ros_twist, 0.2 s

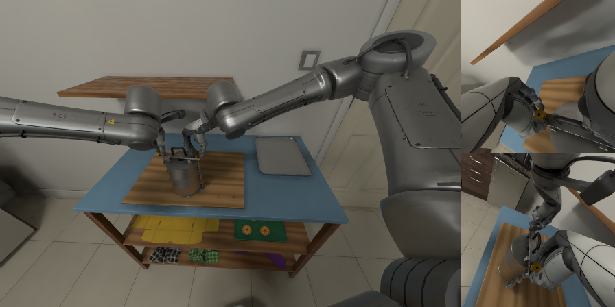R 595 -9 210, 0 0 -100, 69 72 0, 18, tips 16 35 135, 26 68 135, 7 70 135, -11 44 69. L 643 119 210, 0 -1 -100, -92 -38 0, 19, tips 16 -33 134, 25 -68 136, 6 -69 136, -11 -43 70. Base. Head -14 38. Camera 140 -21 553, 76 -19 -62, -24 -97 0

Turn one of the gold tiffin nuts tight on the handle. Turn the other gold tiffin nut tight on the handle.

right_twist: {linear: {x: 0.001, y: 0.002, z: 0.001}, angular: {x: 0.00, y: 0.01, z: -0.40}}
right_gripper: {position: 0.003}
right_thumb: {thumb_x: 0.001, thumb_y: 0.009, thumb_z: -0.002}
right_index: {index_x: -0.001, index_y: -0.012, index_z: -0.003}
right_middle: {middle_x: -0.005, middle_y: -0.006, middle_z: -0.001}
right_ring: {ring_x: 0.000, ring_y: -0.002, ring_z: -0.011}
left_twist: {linear: {x: 0.003, y: 0.003, z: -0.001}, angular: {x: 0.00, y: 0.00, z: -0.70}}
left_gripper: {position: 0.003}
left_thumb: {thumb_x: 0.000, thumb_y: -0.016, thumb_z: -0.006}
left_index: {index_x: 0.000, index_y: 0.008, index_z: -0.005}
left_middle: {middle_x: -0.001, middle_y: 0.008, middle_z: -0.005}
left_ring: {ring_x: 0.000, ring_y: 0.000, ring_z: -0.006}
cmd_vel: {linear: {x: 0.000, y: 0.000}, angular: {z: 0.00}}
head: {pan: 0.00, tilt: 0.00}
